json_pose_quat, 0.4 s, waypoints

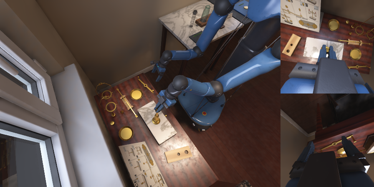R 535 -231 63, 40 -1 -92, 16 99 5, 94. L 721 119 275, 56 5 -83, 9 -100 0, 11. Base. Camera 908 380 1054, -16 -46 -88, -90 43 -6
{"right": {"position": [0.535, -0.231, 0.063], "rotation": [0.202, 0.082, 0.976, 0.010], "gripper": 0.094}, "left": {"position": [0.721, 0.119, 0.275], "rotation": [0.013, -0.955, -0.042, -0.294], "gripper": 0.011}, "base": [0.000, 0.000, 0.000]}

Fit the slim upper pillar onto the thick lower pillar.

{"right": {"position": [0.535, -0.232, 0.064], "gripper": 0.050}, "left": {"position": [0.722, 0.119, 0.274], "rotation": [0.010, -0.955, -0.039, -0.293], "gripper": 0.025}}
